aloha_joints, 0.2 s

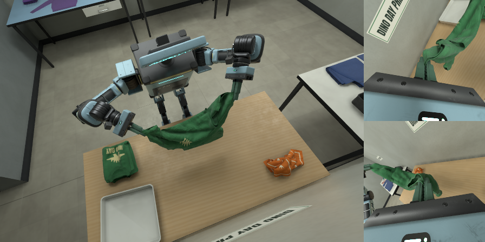R joints 116 64 -51 109 -78 58 31, 543 -234 466, 62 69 -38, 52 -72 -46, 3. L joints 144 42 -65 89 -87 83 -30, 571 181 548, 65 -43 -63, -76 -26 -60, 3. Torso joints 392. Base. Camera 917 -139 1131, -48 11 -87, 34 94 -7
[2.509, 0.727, -1.137, 1.548, -1.516, 1.454, -0.525, 0.02, 2.032, 1.125, -0.883, 1.906, -1.353, 1.010, 0.538, 0.03, 0.392, 0.000, 0.000, 0.000]

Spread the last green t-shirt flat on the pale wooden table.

[2.536, 0.730, -1.155, 1.584, -1.555, 1.434, -0.530, 0.00, 1.983, 1.143, -0.890, 1.950, -1.367, 0.962, 0.495, 0.04, 0.393, 0.000, 0.000, 0.000]
